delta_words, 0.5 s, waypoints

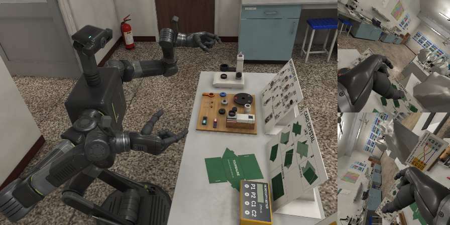R -36 529 603, 68 -4 73, 72 25 -65, 59, tips 15 -6 125, 15 93 126, 6 44 75, -10 40 66, -22 39 60. L 155 544 1124, 69 24 -68, -71 5 -70, 49, tips 15 0 124, 15 -85 120, 6 -44 74, -10 -40 66, -22 -39 60. Base. Camera 1119, -6 63 78, 100 9 0

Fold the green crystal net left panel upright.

R right 76 up 3 away 32 tipaway 35 ccw 12 tipleft 10 close 14t500509500i500490491m501500500r500500500l500500500 L right 2 down 74 near 8 tipaway 12 cw 5 tipleft 5 close 30t502477482i502515487m500500500r500500500l500499500 B500500500
